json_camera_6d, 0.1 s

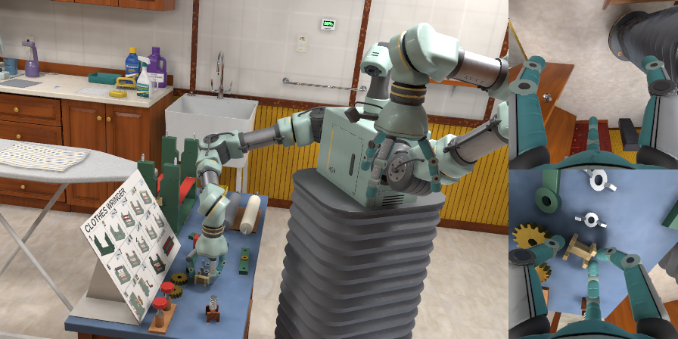R -133 323 1448, -8 93 35, 95 18 -26, 38, tips 0 -55 147, 11 7 146, -12 7 147. L 256 19 909, -8 93 35, -37 -36 86, 142, tips 0 82 147, 71 -41 147, -71 -41 147. Base. Camera 840, 9 -93 -35
{"right": {"position": [-0.133, 0.323, 1.448], "rotation": [0.302, -0.313, 0.900, 0.950, 0.180, -0.256], "gripper": 0.038, "thumb": [0.000, -0.055, 0.147], "index": [0.011, 0.007, 0.146], "middle": [-0.012, 0.007, 0.147]}, "left": {"position": [0.256, 0.019, 0.909], "rotation": [-0.925, 0.057, -0.375, -0.370, -0.356, 0.858], "gripper": 0.142, "thumb": [0.000, 0.082, 0.147], "index": [0.071, -0.041, 0.147], "middle": [-0.071, -0.041, 0.147]}, "base": [0.000, 0.000, 0.000]}

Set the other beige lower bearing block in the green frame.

{"right": {"position": [-0.133, 0.323, 1.448], "rotation": [0.302, -0.313, 0.900, 0.950, 0.181, -0.256], "gripper": 0.033, "thumb": [0.000, -0.046, 0.147], "index": [0.012, 0.007, 0.146], "middle": [-0.012, 0.007, 0.146]}, "left": {"position": [0.256, 0.019, 0.909], "rotation": [-0.925, 0.057, -0.375, -0.370, -0.356, 0.858], "gripper": 0.142, "thumb": [0.000, 0.082, 0.147], "index": [0.071, -0.041, 0.147], "middle": [-0.071, -0.041, 0.147]}, "base": [0.000, 0.000, 0.000]}
